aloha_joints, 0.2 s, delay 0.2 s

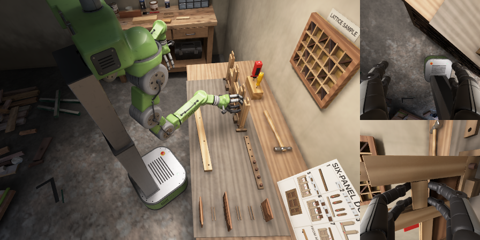R joints -11 -18 24 85 100 57 56, 577 -277 171, 78 -55 -31, -26 17 -95, 31, tips 18 -23 146, 18 24 146, -18 24 146, -18 -24 146. L joints 19 -33 89 56 60 -148 131, 426 315 230, 0 0 -100, 0 -100 0, 126, tips 18 74 147, 18 -74 147, -18 -74 147, -18 74 147. Torso joints 815. Base. Camera -100 -702 989, 31 54 -78, 81 -58 -8
[0.328, -0.577, 1.562, 0.982, 1.049, -2.583, 2.292, 1.00, 0.018, 0.074, 0.147, 0.018, -0.074, 0.147, -0.018, -0.074, 0.147, -0.018, 0.074, 0.147, -0.189, -0.322, 0.427, 1.489, 1.748, 1.000, 0.975, 0.25, 0.018, -0.023, 0.146, 0.018, 0.024, 0.146, -0.018, 0.024, 0.146, -0.018, -0.024, 0.146, 0.815, 0.000, 0.000, 0.000]

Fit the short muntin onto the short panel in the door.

[0.328, -0.578, 1.562, 0.983, 1.050, -2.583, 2.292, 1.00, 0.018, 0.074, 0.147, 0.018, -0.074, 0.147, -0.018, -0.074, 0.147, -0.018, 0.074, 0.147, -0.188, -0.304, 0.395, 1.455, 1.728, 0.977, 1.035, 0.22, 0.018, -0.021, 0.145, 0.018, 0.022, 0.146, -0.018, 0.022, 0.145, -0.018, -0.021, 0.145, 0.815, 0.000, 0.000, 0.000]
